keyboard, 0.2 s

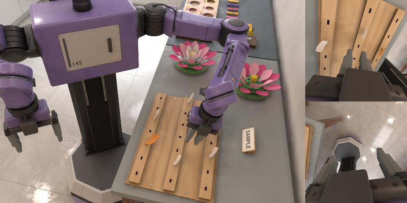R -298 606 462, 0 100 0, -94 0 -35, 94. L 135 719 559, -26 97 4, -95 -26 15, 20. Base. Camera 840, 1 70 71, 100 -1 0

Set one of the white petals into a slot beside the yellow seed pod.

L> a15 f12 s17 e2
